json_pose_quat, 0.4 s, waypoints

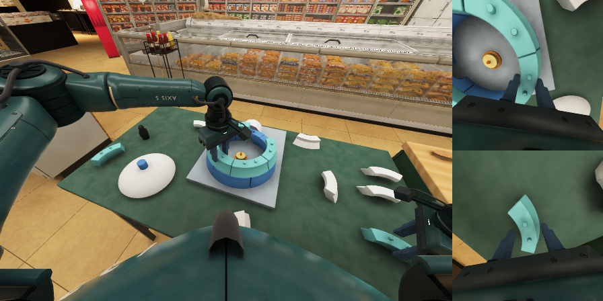R 207 -440 46, 0 0 -100, 78 -63 0, 54. L 446 20 115, 0 0 -100, -63 78 0, 32. Base. Head 0 46. Camera 110 0 480, 70 0 -72, 0 -100 0
{"right": {"position": [0.207, -0.440, 0.046], "rotation": [0.001, 0.902, 0.432, 0.000], "gripper": 0.054}, "left": {"position": [0.446, 0.020, 0.115], "rotation": [0.001, -0.335, 0.942, -0.002], "gripper": 0.032}, "base": [0.000, 0.000, 0.000], "head": [0.000, 0.799]}

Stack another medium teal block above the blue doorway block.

{"right": {"position": [0.207, -0.440, 0.041], "rotation": [0.002, 0.902, 0.431, 0.001]}, "left": {"position": [0.446, 0.020, 0.112], "gripper": 0.000}}
